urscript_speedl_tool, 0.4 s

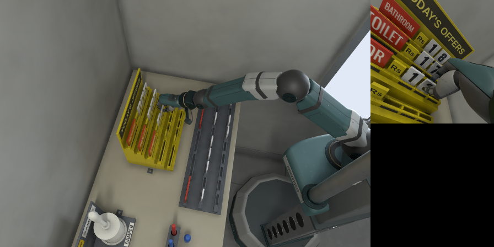R -70 1123 662, -29 95 12, -89 -31 35, 0, tips 15 37 123, 17 57 126, 7 45 62. Base. Camera 1245, 2 88 47, 100 -3 0

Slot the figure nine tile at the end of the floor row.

speedl(in_tool([0.001, 0.007, -0.020, 0.00, 0.00, 0.00]), a=5)
rq_move(228)
set_thumb([-0.002, -0.015, 0.003])
set_index([-0.004, 0.019, 0.000])
set_middle([0.000, -0.004, 0.013])
set_base([0.000, 0.000, 0.000])
